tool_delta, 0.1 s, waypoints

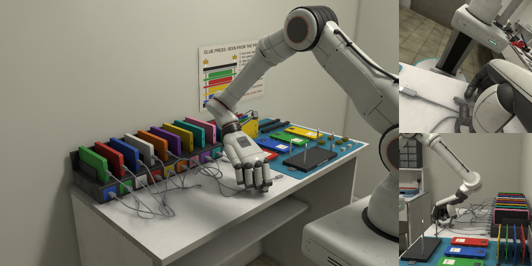R 170 573 1055, 12 99 -3, 41 -8 -91, 6, tips 25 47 154, 25 87 156, 9 62 105, -14 57 94, -30 56 84. Base. Camera 572, -1 34 94, 100 2 0

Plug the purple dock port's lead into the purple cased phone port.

R501499502500502499505t500494504i500500500m500500500r500501499l500500500 B500500500
